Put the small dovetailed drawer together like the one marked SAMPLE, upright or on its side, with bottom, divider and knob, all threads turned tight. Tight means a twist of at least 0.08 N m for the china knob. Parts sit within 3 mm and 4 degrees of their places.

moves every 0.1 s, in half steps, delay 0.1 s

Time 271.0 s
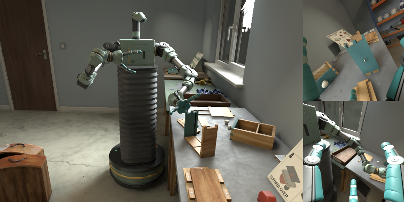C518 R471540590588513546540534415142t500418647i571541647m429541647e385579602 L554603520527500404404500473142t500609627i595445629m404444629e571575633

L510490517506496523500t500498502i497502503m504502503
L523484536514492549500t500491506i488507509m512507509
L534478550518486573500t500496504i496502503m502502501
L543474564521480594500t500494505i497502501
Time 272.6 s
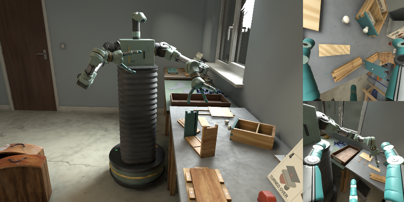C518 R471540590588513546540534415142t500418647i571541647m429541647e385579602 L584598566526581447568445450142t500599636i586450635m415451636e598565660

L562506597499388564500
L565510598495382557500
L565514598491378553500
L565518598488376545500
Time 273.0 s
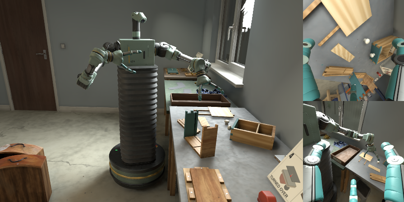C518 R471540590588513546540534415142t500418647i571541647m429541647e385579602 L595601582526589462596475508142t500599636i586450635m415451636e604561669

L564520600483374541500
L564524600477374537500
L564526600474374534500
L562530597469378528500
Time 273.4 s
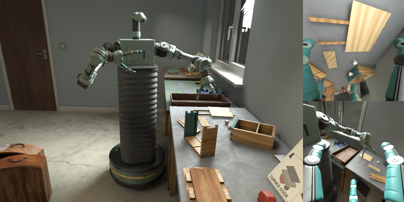C518 R471540590588513546540534415142t500418647i571541647m429541647e385579602 L606605598529591472570500571142t500599636i586450635m415451636e609556683

L557530590467386524500
L543526570470410516500
L530518550476436511500
L515508528487464506500
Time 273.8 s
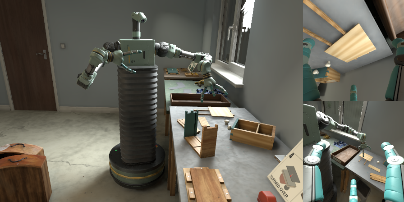C518 R472540590588513546540534415142t500418647i571541647m429541647e385579602 L614610611534590474521520596142t500599636i586450635m415451636e611551695

hold
L501498506498494501500
hold
hold
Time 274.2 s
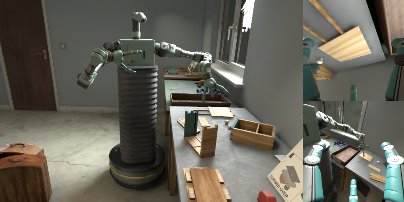C518 R472540590588513546540534415142t500418647i571541647m429541647e385579602 L615611613535590474513522597142t500599636i586450635m415451636e611550696

L496496502
hold
L499500498503500503500
L505506496508500507500
L516520488517500518500
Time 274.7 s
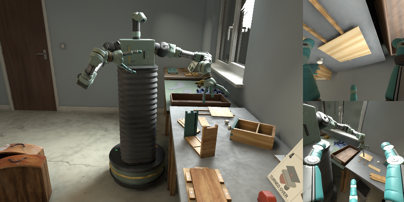C518 R471540590588513546540534415142t500418647i571541647m429541647e385579602 L615611612534591476513521597142t500599636i586450635m415451636e611550695

L528536479529500530500
L535550471538500540500
L536556468542500542500
L529556471538502540500
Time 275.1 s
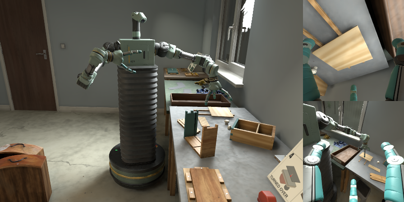C518 R472540590588513546540534415142t500418647i571541647m429541647e385579602 L620619609515599494510505599142t500599636i586450635m415451636e608557683

L519554480529502529500
L508548490517500518500
L504542498
L501532502
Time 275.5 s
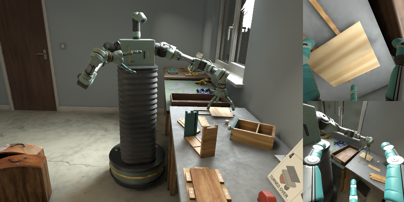C518 R472540590588513546540534415142t500418647i571541647m429541647e385579602 L623628606501600506511494599142t500599636i586450635m415451636e604562671

L499524503
L499514503
L498506501
hold
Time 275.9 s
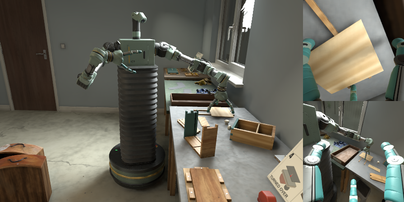C518 R472540590588513546540534415142t500418647i571541647m429541647e385579602 L623631606501600507511493599142t500599636i586450635m415451636e603564670

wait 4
L496496502
hold
hold
L496496502t500493506i494504506m505503506
Lt500485509m506503506
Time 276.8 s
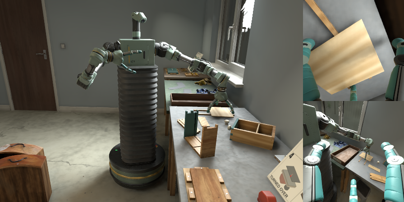C518 R472540590588513546540534415142t500418647i571541647m429541647e385579602 L623632606501600507511493599142t500599636i586450636m415451636e603564670

Lt500488507i493504506m507504506
Lt500495503i491506506m510506506
Lt500498501i489506507m513508508
Lm513507508
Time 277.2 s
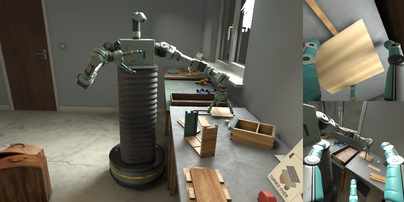C518 R471540590588513546540534415142t500418647i571541647m429541647e385579602 L623631606501600506511494599142t500587643i580456642m420456642e603564670

Lm514505507
Lt500498500m514503506
hold
Lt500498501i489503505m513502505
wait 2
Lt500498500i489501504m509500503
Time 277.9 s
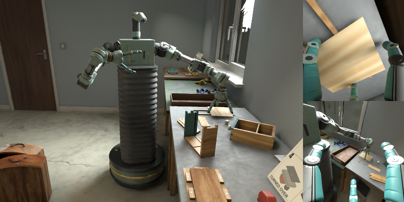C518 R471540590588513546540534415142t500418647i571541647m429541647e385579602 L623631606501600506511494599142t500582645i580457642m421457643e603564670

Lt500499500
Lt500499500
Lt500498500m510502504
hold
Lt500498500
Lt500497500
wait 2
Lt500496501
Lt500495501m509501504
hold
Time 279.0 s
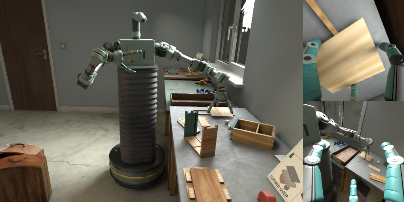C518 R471540590588513546540534415142t500418647i571541647m429541647e385579602 L623631606501600506511494599142t500575646i580456642m421457642e603564670

Lt500496500
Lt500497500
Lt500496500m510501504
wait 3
Lt500495500
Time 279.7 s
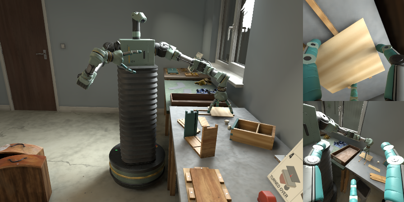C518 R471540590588513546540534415142t500418647i571541647m429541647e385579602 L623631606501600506511494599142t500568646i580456642m420456642e603564670

hold
Lt500495500m509501504
Lt500495499
Lm509502504
Lt500495500
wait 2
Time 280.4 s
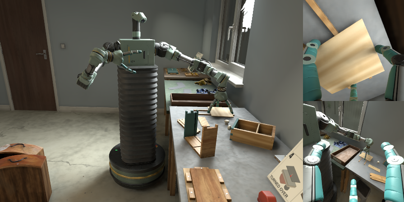C518 R471540590588513546540534415142t500418647i571541647m429541647e385579602 L623631606501600506511494599142t500565645i579455642m420454641e603564670

hold
L498494501
L498488501
L498474501
L498462501
L499456503
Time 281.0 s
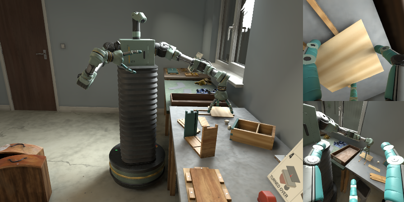C518 R472540590588513546540534415142t500418647i571541647m429541647e385579602 L623629606501600506511494599142t500563646i578455643m421455642e603563670

L499460503t500497500i491502503m508501503
L497474503t500500501i496501501
Lt500501500
Lt500502500
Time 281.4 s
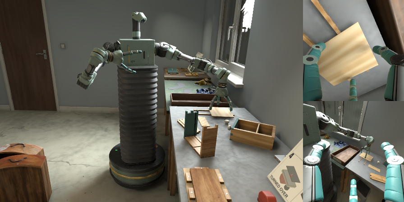C518 R471540590588513546540534415142t500418647i571541647m429541647e385579602 L623624606501600506511494599134t500561646i569458646m429456645e604561671

Lt500502500
hold
Lt500513501i502502500m500503501
Lt500527496i509497496m493499497
Lt500529492i516493490m486494491
Lt500530484i522488485m479489485
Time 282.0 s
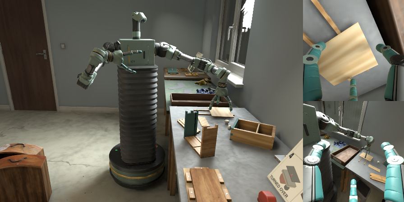C518 R472540590588513546540534415142t500418647i571541647m429541647e385579602 L623624606501600507511493599142t500575647i571458645m428458645e604561671

Lt500523484i520489485m480489485
hold
Lt500507494
hold
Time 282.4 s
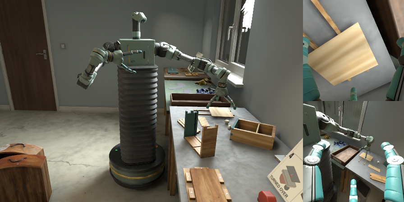C518 R472540590588513546540534415142t500418647i571541647m429541647e385579602 L623624606501600507511493599142t500607629i594446630m407446630e604561671

hold
L496500502496496500500t500495505i495503504m505503504
L496506502494492501500t500490508
L497514503489490501500t500496503i495503503
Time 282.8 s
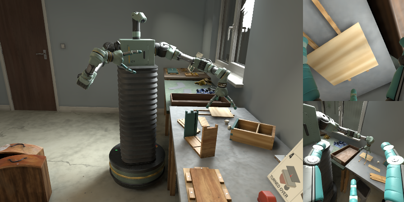C518 R472540590588513546540534415142t500418647i571541647m429541647e385579602 L623624606501600506510494599142t500607630i593447631m407446630e604561671

L497520503489488501500t500494504i496502503m505503503
L497524503i496502502
L496524502i497502502m504502503
L496522502i496502502
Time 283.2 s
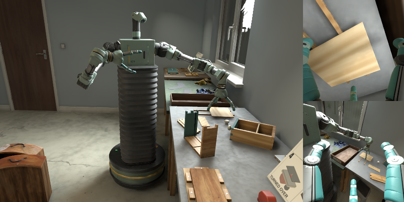C518 R472540590588513546540534415142t500418647i571541647m429541647e385579602 L622628606500600501504499600142t500599635i587450635m413450634e605562674

L496518502t500494504i491505506m509505506
Lt500499500i497501502m501501501
Lt500501499i502499499
Lt500503498
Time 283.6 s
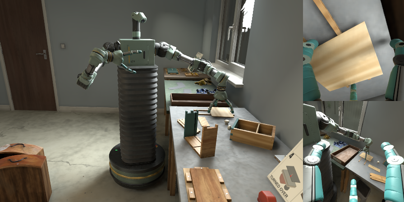C518 R472540590588513546540534415142t500418647i571541647m429541647e385579602 L622632606500600501504499600142t500597636i582452638m416452637e604564674

Li503498498
Lm499499499
hold
Lt500493505i493504506m506503504
Lt500489508i491506507
Li495503504
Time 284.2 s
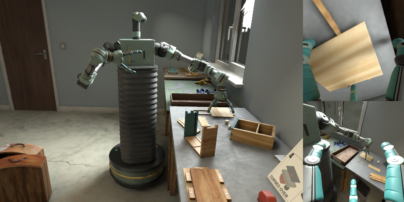C518 R472540590588513546540534415142t500418647i571541647m429541647e385579602 L622632606500600501504499600142t500598636i585451637m415451636e604564674

Lt500497502m504502503
Lt500498501i501499499m499499499
Lt500501499i496502502m502501501
Li494503503m503502502
Lt500501500
Lt500499500
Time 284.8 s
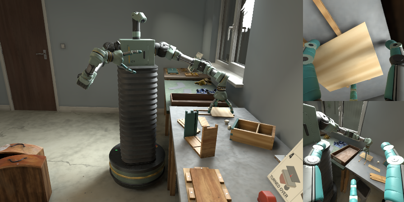C518 R472540590588513546540534415142t500418647i571541647m429541647e385579602 L622632606500600500504500600142t500589642i579455641m419454640e604564674

Lt500499500
Lm504501502
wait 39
L495498503
L490498502
L480498505
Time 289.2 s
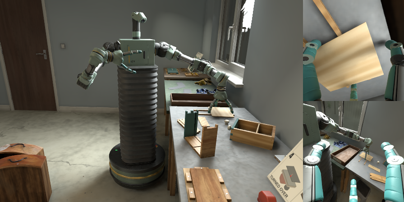C518 R472540590588513546540534415142t500418647i571541647m429541647e385579602 L622631606500600500504500600142t500588642i578456641m419454640e604564674

L469498505498500501500
L459500506
L455498508
L457498507
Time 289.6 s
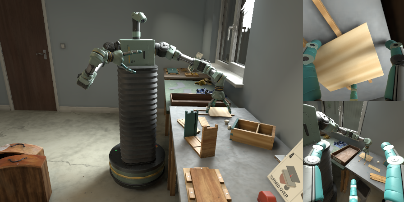C518 R472540590588513546540534415142t500418647i571541647m429541647e385579602 L618632606500600500504500600142t500588642i578456642m419454640e604564676

L467498504500500500500
L478498504
L487498501
hold
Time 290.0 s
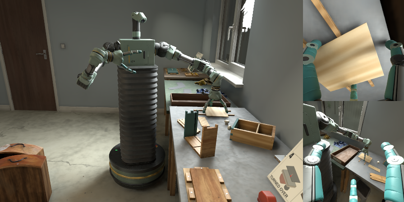C518 R471540590588513546540534415142t500418647i571541647m429541647e385579602 L613632607500600499503501600142t500588642i578456642m418454639e605564677

L496498502
hold
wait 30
L493498503
L484498503
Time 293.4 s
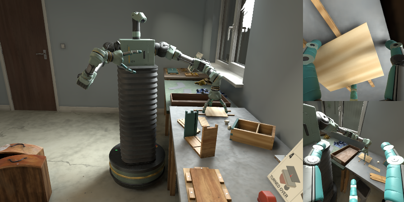C518 R471540590588513546540534415142t500418647i571541647m429541647e385579602 L612632607500600499504501600142t500588642i578456642m418454640e605564677

L471498504
L456498505
L444500508
L434500509
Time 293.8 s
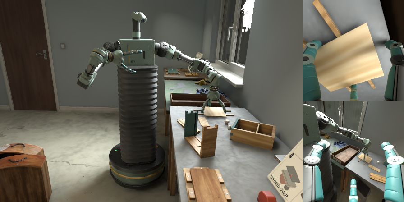C518 R472540590588513546540534415142t500418647i571541647m429541647e385579602 L608632607500600499503501600142t500588642i578456642m418454639e605564678

L429500508
L426498507i497501502
L426498507
L426498507
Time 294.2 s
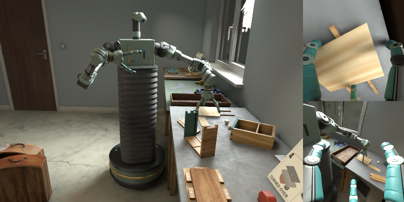C518 R471540590588513546540534415142t500418647i571541647m429541647e385579602 L598632608500600499503501600142t500588642i578456642m418454639e605565679

L426500507
L429500508
L431500508
L437500507
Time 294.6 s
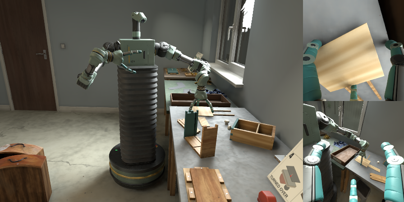C518 R471540590588513546540534415142t500418647i571541647m429541647e385579602 L587632609500600499503501600142t500588642i578456642m418454639e604566678

L441500505
L447500505
L448500506
L450500506
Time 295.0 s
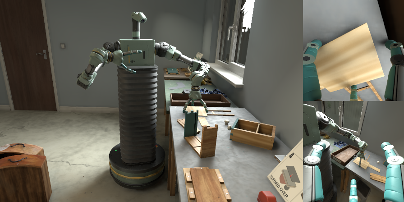C518 R471540590588513546540534415142t500418647i571541647m429541647e385579602 L577632610500600499503501600142t500588642i578456642m418454639e603567675

L450500506
L452500505
L451500503502500499500
L451500503
